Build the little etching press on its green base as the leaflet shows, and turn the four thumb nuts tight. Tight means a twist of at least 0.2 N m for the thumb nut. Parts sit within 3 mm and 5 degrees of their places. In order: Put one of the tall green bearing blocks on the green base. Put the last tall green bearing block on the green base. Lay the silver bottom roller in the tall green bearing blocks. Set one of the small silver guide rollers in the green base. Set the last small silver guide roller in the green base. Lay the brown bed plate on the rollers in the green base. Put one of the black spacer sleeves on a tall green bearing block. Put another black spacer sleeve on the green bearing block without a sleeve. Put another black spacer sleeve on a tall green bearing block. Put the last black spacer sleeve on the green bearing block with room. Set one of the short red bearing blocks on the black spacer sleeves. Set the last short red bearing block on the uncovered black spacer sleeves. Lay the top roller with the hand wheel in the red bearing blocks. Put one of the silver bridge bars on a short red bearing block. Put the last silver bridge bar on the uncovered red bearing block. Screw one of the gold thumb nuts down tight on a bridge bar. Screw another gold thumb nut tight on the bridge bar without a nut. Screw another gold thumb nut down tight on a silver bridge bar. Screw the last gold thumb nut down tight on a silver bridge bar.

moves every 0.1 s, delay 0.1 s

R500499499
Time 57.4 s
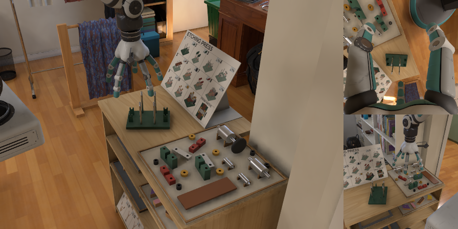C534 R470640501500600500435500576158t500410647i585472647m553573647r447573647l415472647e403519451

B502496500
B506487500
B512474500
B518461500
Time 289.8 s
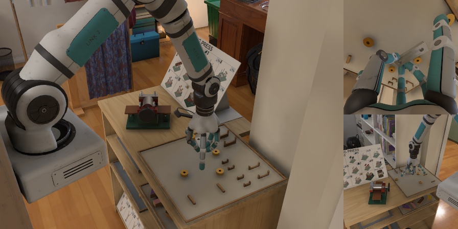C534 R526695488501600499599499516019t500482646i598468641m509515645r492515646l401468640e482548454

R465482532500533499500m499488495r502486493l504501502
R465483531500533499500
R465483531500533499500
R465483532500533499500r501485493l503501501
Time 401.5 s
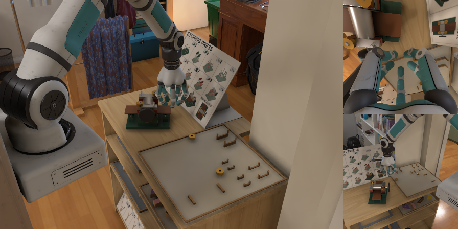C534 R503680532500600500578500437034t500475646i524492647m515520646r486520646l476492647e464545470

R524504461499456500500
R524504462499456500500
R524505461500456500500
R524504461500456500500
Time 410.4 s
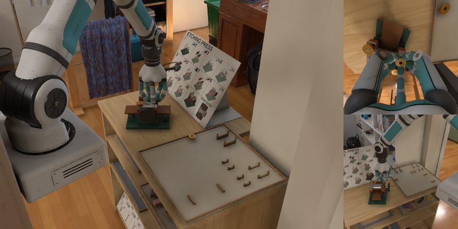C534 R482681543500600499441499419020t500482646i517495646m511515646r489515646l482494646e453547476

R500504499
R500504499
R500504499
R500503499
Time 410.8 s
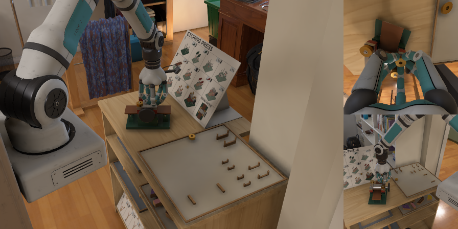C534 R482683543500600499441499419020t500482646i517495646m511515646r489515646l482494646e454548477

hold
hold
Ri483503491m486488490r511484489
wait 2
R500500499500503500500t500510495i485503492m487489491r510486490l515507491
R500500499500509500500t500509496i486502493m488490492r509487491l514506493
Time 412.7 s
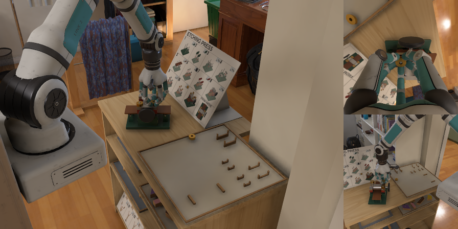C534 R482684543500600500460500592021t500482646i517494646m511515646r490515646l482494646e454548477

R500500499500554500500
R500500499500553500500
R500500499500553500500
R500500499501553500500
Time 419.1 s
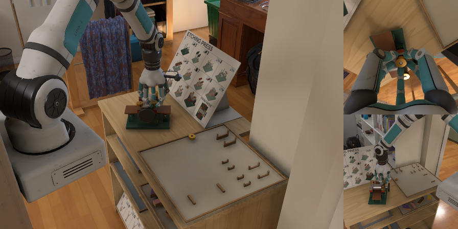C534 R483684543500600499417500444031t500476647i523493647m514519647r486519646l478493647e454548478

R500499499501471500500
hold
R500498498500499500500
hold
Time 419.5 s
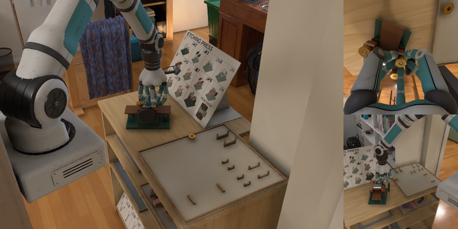C534 R483684543500600500442500418031t500476647i523493647m514519647r486519646l478493647e454548477

hold
R500499499500503500500t500503500i498500500m498498500r501499501l502501500
R500499499500509500500t500505500i495501500m497496500r502497501l505502500
R500499499500526500500t500506500m497496500r503496500
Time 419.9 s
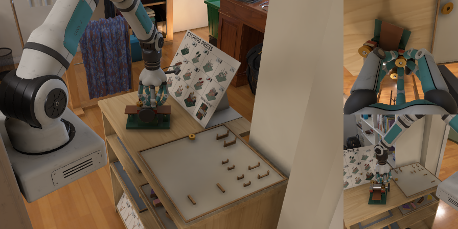C534 R483684543500600499440500420030t500478647i522493647m514518647r486519647l478493647e454548478

R500499499501543500500t500506500i495502500m497496500r504495500l505502500
R500499499501551500500t500506500i495502500m499499500r504495500l501500500
R500499498500552500500t500502499i496502498m496497498r502497498l505501498
R499500498500553500500t500505496i492503495m493493495r504493495l509502495
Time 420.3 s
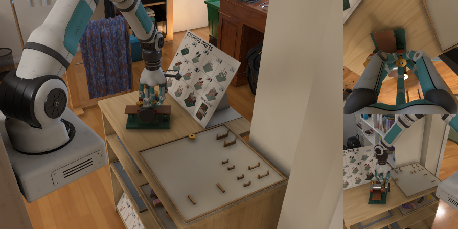C534 R483684543500600500405500470022t500483648i519494648m513516648r489516648l481495648e454548477

R499500499500553500500t500508494i488504492m490489492r507489492l514504492
R499499499500553500500t500509495i488505493
R500499499500553500500
R500498499500553500500
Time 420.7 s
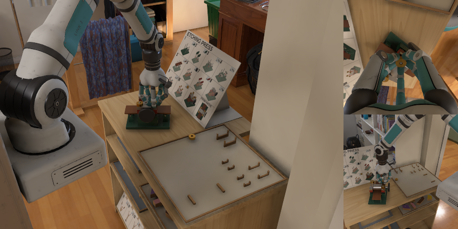C534 R483684543500600500411500546021t500483646i518494646m512514646r489515646l482494647e454548478

R500498499501553500500
R500498499501553500500
R500498500500553500500
R500499500500553500500
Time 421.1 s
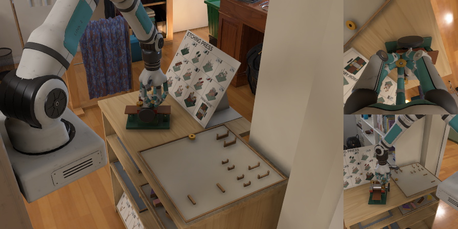C534 R482684543500600500460500592021t500483646i518494646m512514647r489515646l482494647e454548477

R500498500500553500500
R500498500501553500500
R500499500501552500500
R500498500501552500500i488504493m490492493
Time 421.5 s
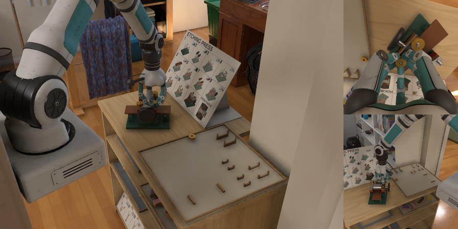C534 R482684543500600500545500589020t500483647i518494646m512514646r489515646l482494647e454548478

R501498500500553500500
R501498500500553500500
R501498499501553500500
R501498499501553500500
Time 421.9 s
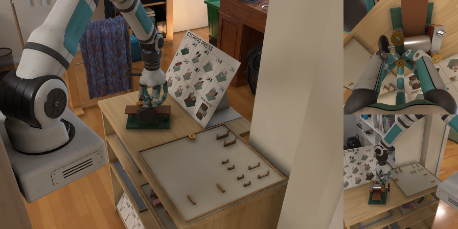C534 R482684543500600499591500541020t500483647i517494646m512514646r489515646l482494647e454548478

R501498499500553500500
R501498499500553500500
R501498499500553499500
R501498499500553499500i488504494m491492494l512506493
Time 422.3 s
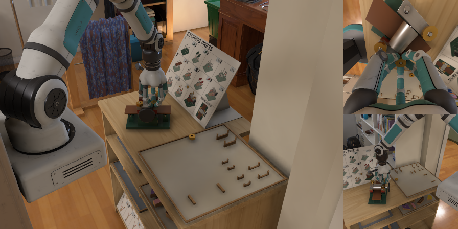C534 R482684543500600500594500465020t500483647i517494646m512515646r489515646l482494647e454548478

R501498499500553500500
R501498498501553500500
R501498498500553499500
R500499498500553499500
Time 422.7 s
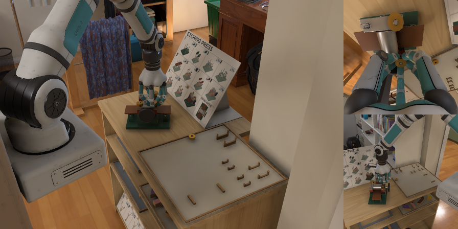C534 R482684543500600500542500409021t500483646i517494646m512515646r489515646l482495647e454548478

R500499498500548500500
R500498498500529500500
hold
hold
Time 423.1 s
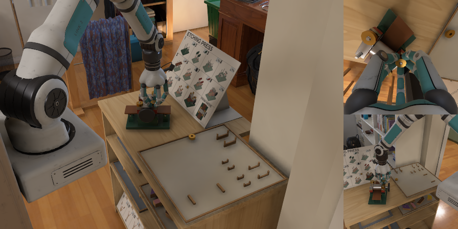C534 R482684543500600500480500402021t500483646i517494646m512515646r489515646l482495647e454548478

Rt500507496i491503495m492494495r506493495l510503494
R500498498500499500500t500503498i496501498m496497498r503496498l505502498
R500498498500498500500t500499500i499500500m500499500r500499500l500501500
R500498498500496500500i501500500m501500500r500501500l499500500
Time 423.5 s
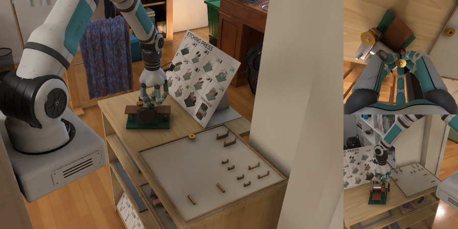C534 R482684543500600500480500402022t500482647i518494647m512515647r488516647l481494647e454548478

R500499498500491500500m500501500r500501500
R500499499500474500500t500500499i501500499m500501499r500501499l499500499
R500499499500457500500t500499499i501500499m501502499r499501499
R500499499500449500500t500496500i504498500m503503500r498504500l496499500
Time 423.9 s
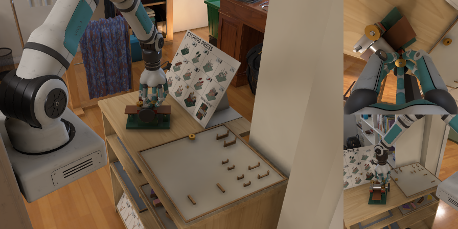C534 R483684543500600500507500400025t500481647i519494646m512516646r487517647l480494647e454548478

R500499498500448500500t500496500i503499500r498504500l497499500
R500499498500447500500m501502500r499502500
R500499499500447500500i501500500m500501500
R500499499500447500500
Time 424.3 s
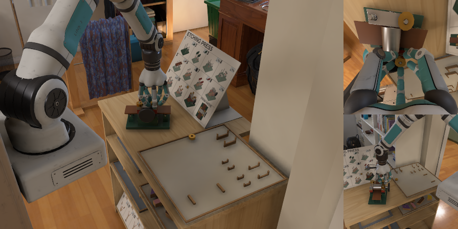C534 R483684543500600500575499434032t500477646i522493646m515519646r485520647l477493646e454548478

R500499499500447501500
R500499499500448501500
R500499499500448500500
R500498499501447500500
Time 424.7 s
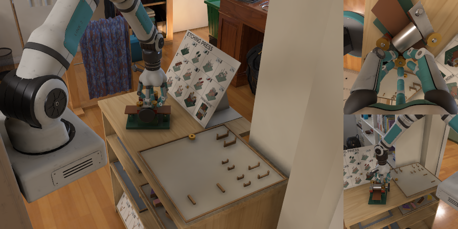C534 R483684543500600500600500505032t500476646i522493646m514519646r485520646l477493646e454548478

R499498498501447500500
R500499498500448500500
R500499499500448500500
R500499499500447500500l500499500
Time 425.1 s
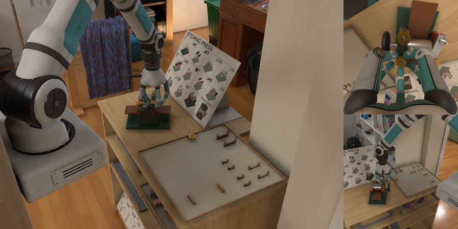C534 R482684543500600500560500580032t500476646i522493646m514519646r485520646l477493646e454548478

R500499499500447500500
R500499499500447500500
R500499499500447500500
R500499498500448500500
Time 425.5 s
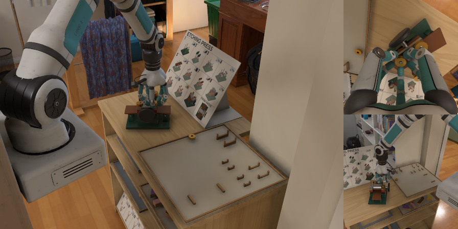C534 R483684543500600500496500600032t500476646i522493646m514519646r485520646l477492646e454548478

R500499498500448500500
R500499499500447500500
R500499499500447500500
R499499499500447500500
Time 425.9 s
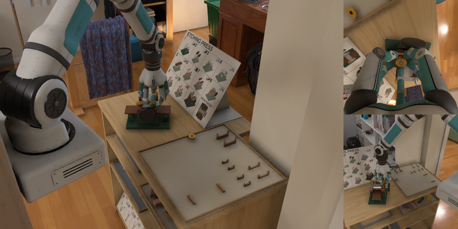C534 R483684543500600500427500569032t500476646i522493646m514519646r485520646l477492646e454548478

R499498499501448500500
R500498499501448500500
R500499498500447500500
R500499498500447500500
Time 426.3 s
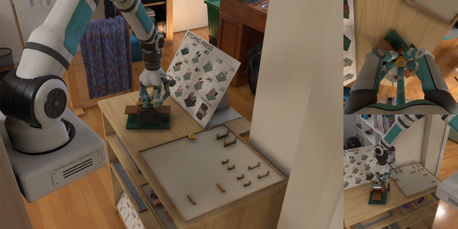C534 R482684543500600500401500488032t500476646i522493646m514519646r485520646l477492646e454548478

R500499499500448500500
R500499499500448500500
R500499498501452500500
R500499498501471500500
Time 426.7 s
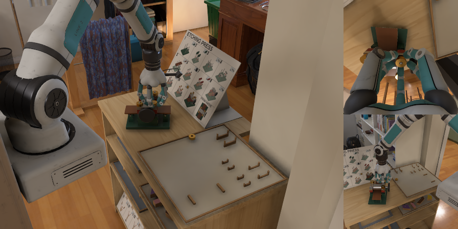C534 R482684543500600500435500424032t500476646i522493646m514519646r485520646l477492646e454548478

R500498499500490500500
R500499499
hold
hold
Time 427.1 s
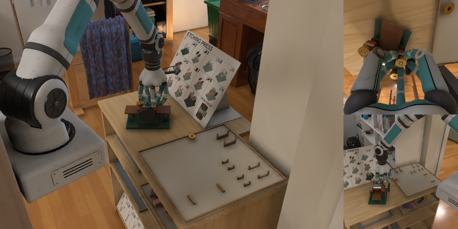C534 R483684543500600499442499418032t500476646i522493646m514519646r485520646l477492646e454548478

Rm500501500
R500499499500503500500t500503500i497501500m498498500r502497500l503501500
R500499499500509500500t500504500i496501500m497497500r503496500l504502500
R499499499501526500500t500504500l504502500
R499498499501543500500t500505500i496502500m498497500r503496500l505502500
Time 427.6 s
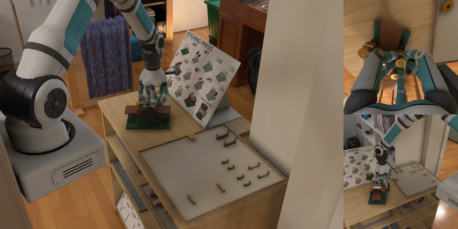C534 R483684543500600499434499425027t500479646i520493646m513517646r487518647l479493647e454548478

R500498498500551500500t500504500i498501500m498496500r503496500l505501500
R500499498500552500500i500501500m500501500r503496500l503500500
R500500499500552500500t500502499i496501498m497498498r502497498l504501498
R500500499500553500500t500505497i491503496m494494496r505493495l508502495
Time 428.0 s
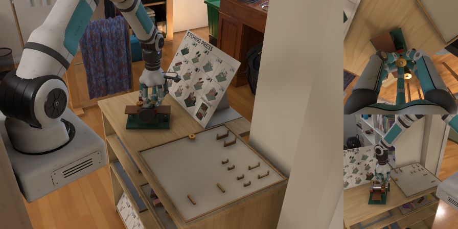C534 R482684543500600500402500479023t500482647i519494647m513516647r489516648l481494648e454548477

R500500498500553500500t500509495i487504493m491489493r507490493l512504493
R500499498500553500500
R500499499500553500500
R500499499500553500500m491491494
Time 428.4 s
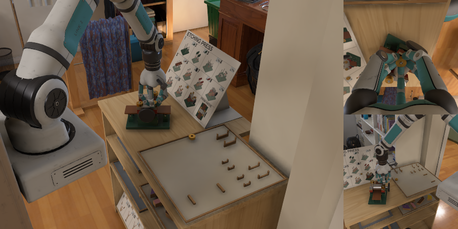C534 R483684543500600500421500562021t500482646i518494646m512515646r490515646l483495646e454548478

R500499499500553500500r506490494
R500499499500553500500
R500499499500553500500
R500499499500553500500
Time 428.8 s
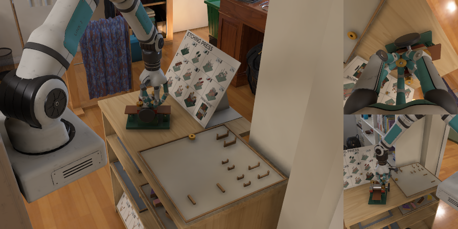C534 R483684543500600500478500598021t500482646i518494646m512515646r490515646l483495646e454548478

R500499499501553500500
R500499500501553500500
R500499500500553500500
R500499500500553500500
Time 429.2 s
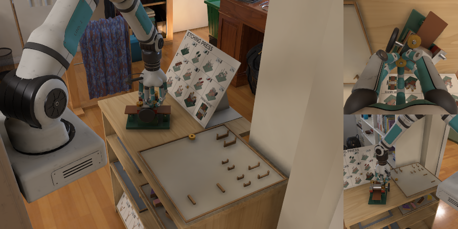C534 R482684543500600500553500585021t500482646i518494646m512515646r489515646l483494646e454548478

R500499500501553500500
R500499499501552500500
R501499499500552500500
R501499499500553500500
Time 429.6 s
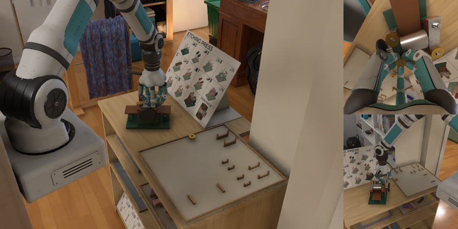C534 R482685543500600500599500514021t500482646i518494646m512515646r489514646l483494646e454548478

R501499499500553500500
R501499499501553500500
R501499499501553500500
R501499499500553499500
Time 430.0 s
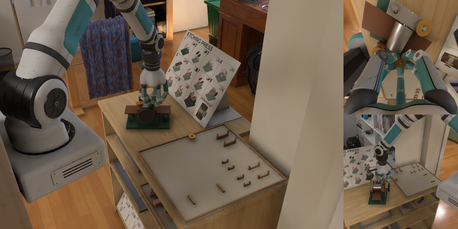C534 R482685543500600500580500440021t500482646i518494646m512515646r489514646l482494646e454548478

R501499499500553500500
R500499499500553500500i489502495m492492495l511506494
R501499499500553500500
R501499499500548499500
